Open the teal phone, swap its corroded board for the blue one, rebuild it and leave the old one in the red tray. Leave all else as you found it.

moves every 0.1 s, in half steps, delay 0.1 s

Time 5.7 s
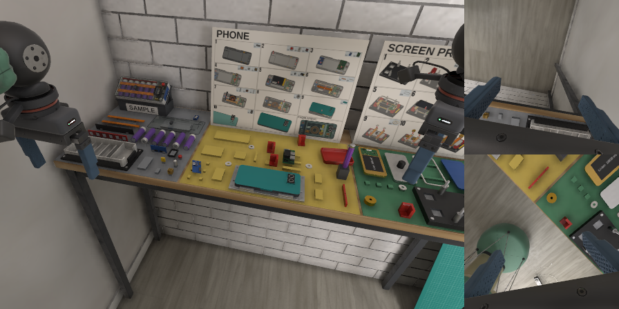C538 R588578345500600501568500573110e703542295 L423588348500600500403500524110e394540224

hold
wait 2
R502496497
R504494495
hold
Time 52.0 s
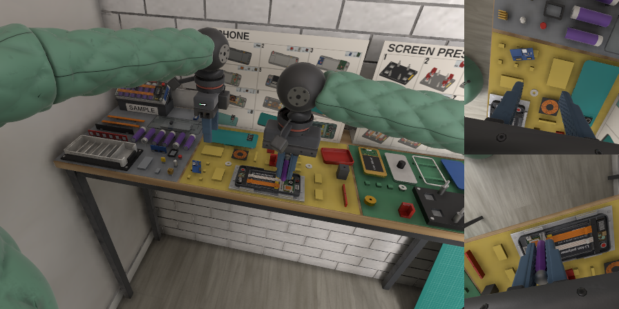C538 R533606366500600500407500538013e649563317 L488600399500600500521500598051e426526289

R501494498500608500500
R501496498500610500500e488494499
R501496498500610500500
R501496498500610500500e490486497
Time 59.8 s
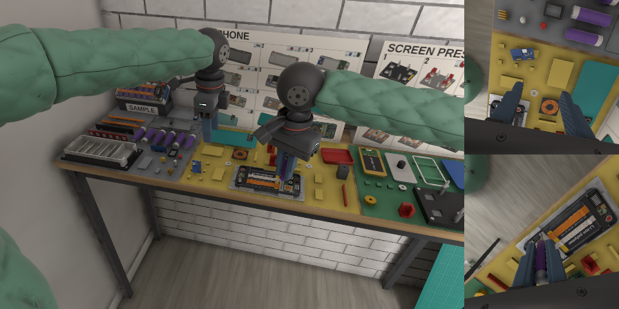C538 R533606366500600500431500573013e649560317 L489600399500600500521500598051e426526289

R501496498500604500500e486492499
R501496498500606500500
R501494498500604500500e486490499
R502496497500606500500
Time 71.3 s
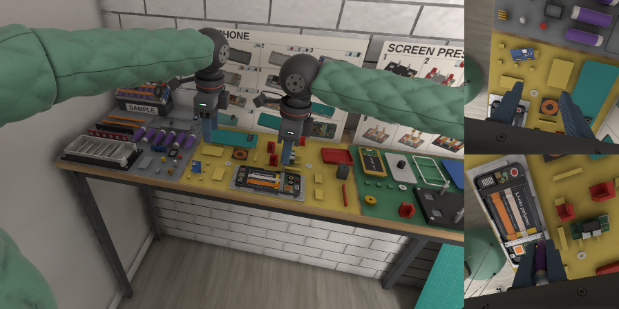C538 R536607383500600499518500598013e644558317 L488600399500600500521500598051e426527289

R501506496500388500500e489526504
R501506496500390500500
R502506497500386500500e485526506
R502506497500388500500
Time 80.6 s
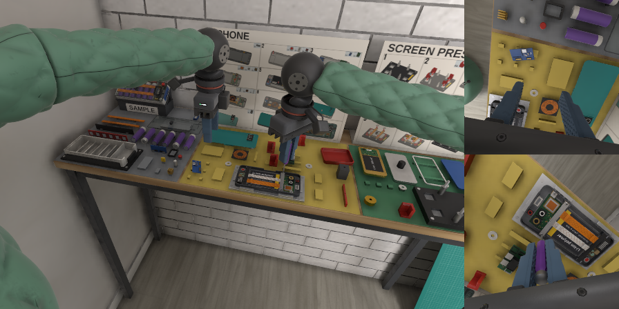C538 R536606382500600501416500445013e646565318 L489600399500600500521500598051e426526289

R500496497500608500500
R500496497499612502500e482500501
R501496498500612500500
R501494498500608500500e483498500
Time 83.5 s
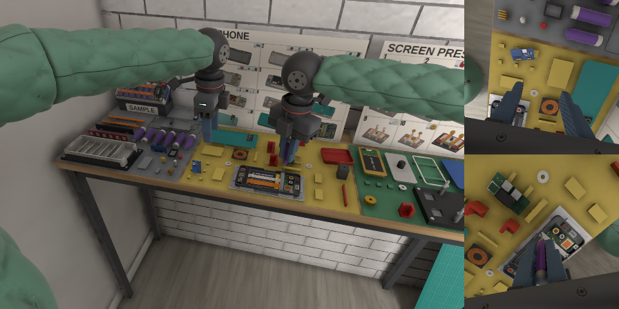C538 R537606383499600500568500427013e644544313 L488600399500600500521500598051e426526289

R502500497500502500500
hold
R501498498
R498498499
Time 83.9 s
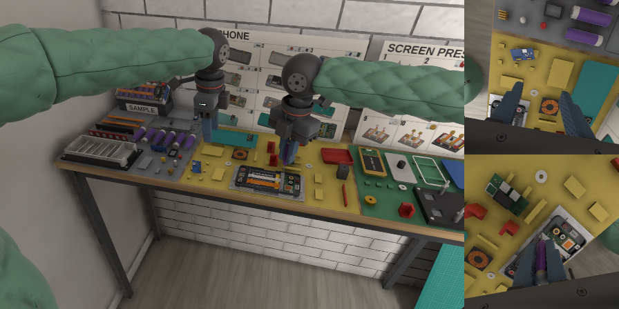C538 R537607383499600500567501426013e644545313 L489600399500600500521500598051e426526289

R500498497
R499498494
R502498494
R504498495
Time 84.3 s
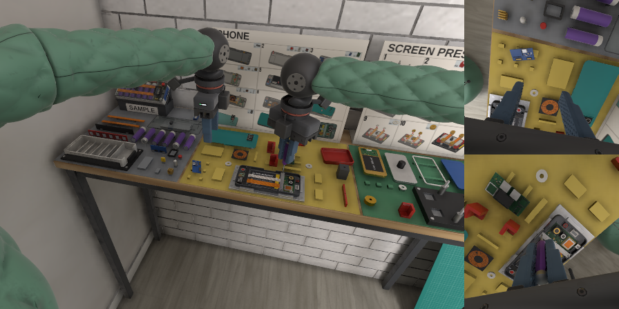C538 R536607383499600500567501426013e643545313 L488600399500600500521500598051e426526289

R504498498
R506498499
R504498498
hold
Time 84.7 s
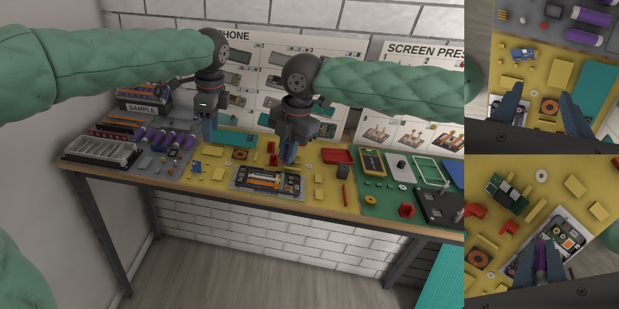C538 R536607383499600500567501426013e644545313 L488600399500600500521500598051e426526289

R500500497
R500504497
hold
hold
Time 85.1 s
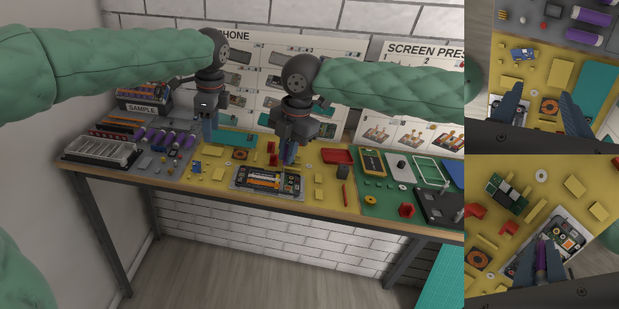C538 R536607383499600500567501426013e644545313 L489600399500600500521500598051e426526289

R501504498500454500500e487524508
R501504498500408500500
R501506498500390500500e489542512
R501506498500388500500
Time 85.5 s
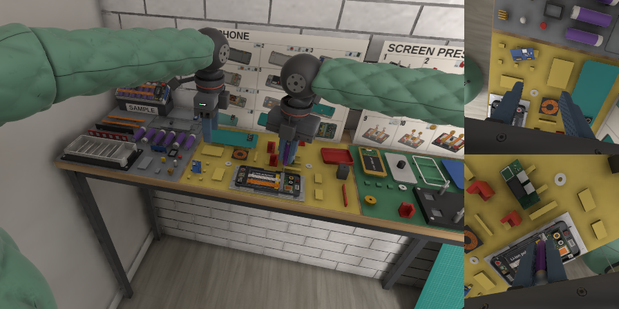C538 R536607383500600500592500461013e644547314 L488600399500600500521500598051e426526289

R501506498500390500500e490542510
R501506498499390502500
R500506497499390502500e486534509
R500506497500388500500
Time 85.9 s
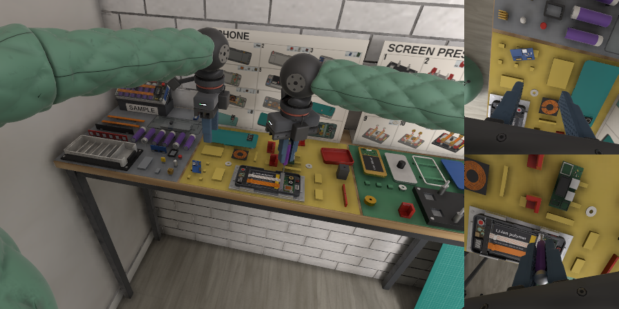C538 R536607383500600499587501550013e644553316 L489600399500600500521500598051e426526289

R501506496502388501500e486530509
R501506496499388502500
R501506496500388500500
R501506496500388500500e484530508
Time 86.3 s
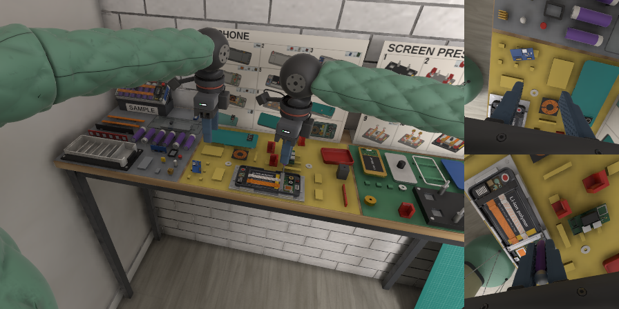C538 R536607383500600500532500595013e645556316 L488600399500600500521500598051e426526289

R501506496499388502500
R501506496499390502500e488528506
R501506496500386500500
R501506496500386500500e485526506
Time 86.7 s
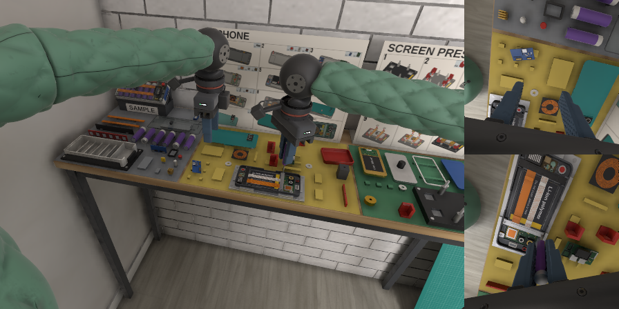C538 R536607383500600500444500583013e645560317 L489600399500600500521500598051e426526289

R501506496498388499500
R502506497500390500500e485526506
R502506497500388500500
R502506497499388502500e488528506
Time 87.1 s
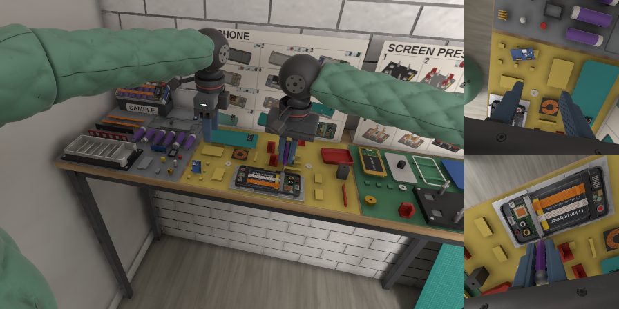C538 R536607382501600501403500525013e645562317 L488600399500600500521500598051e426526289

R502506497500388500500
R502506497500388500500e486520505
R502504497500394500500
R502504497500428500500
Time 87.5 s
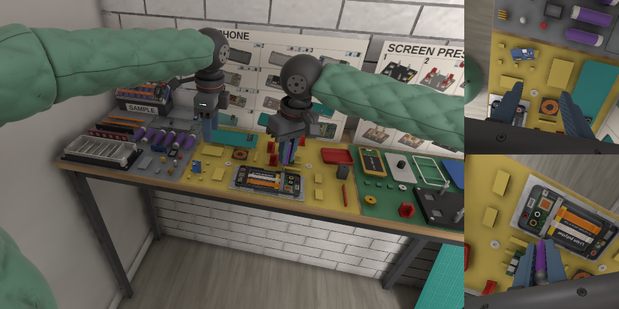C538 R536607382500600501421501438013e645565318 L488600399500600500521500598051e426526289

R502502497500472500500
R502496497
R502490497498504499500
R502488497498540499500e480496500
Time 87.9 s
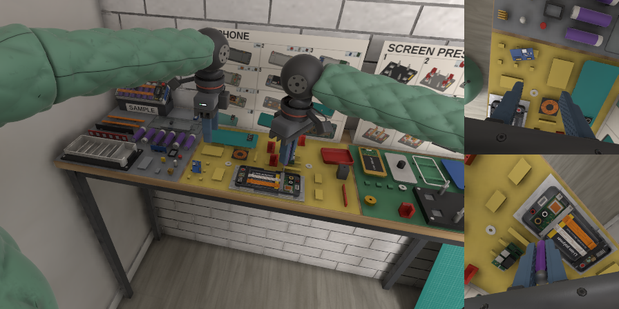C538 R536607382500600501429501429013e646565318 L488600399500600500521500598051e426526289

R501490496500582500500e483494500
R501494496502604501500e484496501
R501496498500608500500
R501496498500610500500e479500501
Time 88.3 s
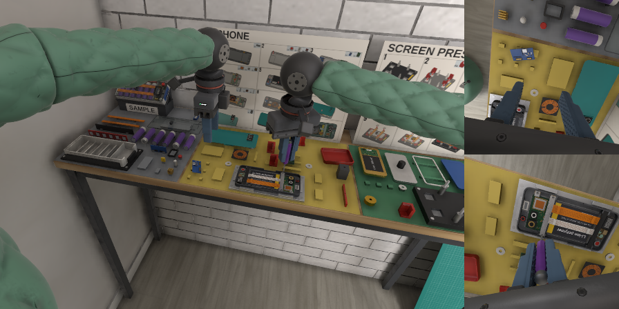C538 R536606382500600501402500482013e645563318 L489600399500600500521500598051e426526289

R500496497500610500500
R500494497500608500500e483496500
R501496498500610500500
R501496498500608500500e484494498
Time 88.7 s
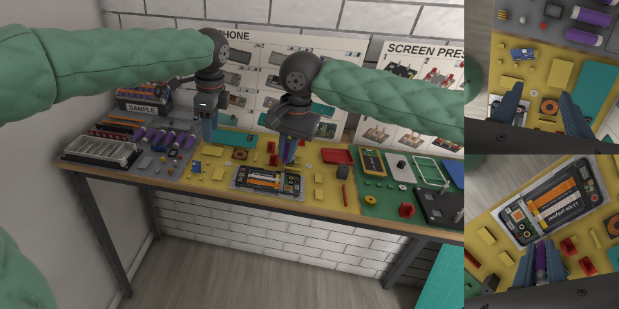C538 R536605382501600500420501560013e645561317 L489600399500600500521500598051e426526289

R501498498500608500500
R501494498500608500500e483496500
R501496498500610500500
R504494498500612500500e486494499
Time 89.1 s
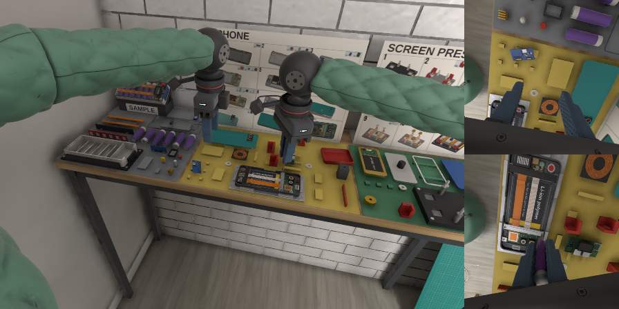C538 R536605383500600499487501599013e644558317 L488600399500600500521500598051e426526289

R504496498500610500500
R501494498500610500500e485492496
R501496498500608500500
R501494498500608500500e484494498
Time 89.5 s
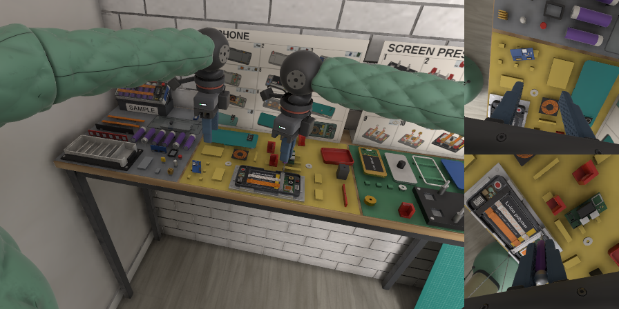C538 R536605383500600499564500577013e644554316 L489600399500600500521500598051e426526289

R502498497500610500500
R502496497502608501500e487490498
R502494497502610501500
R504494498500612500500e482486497
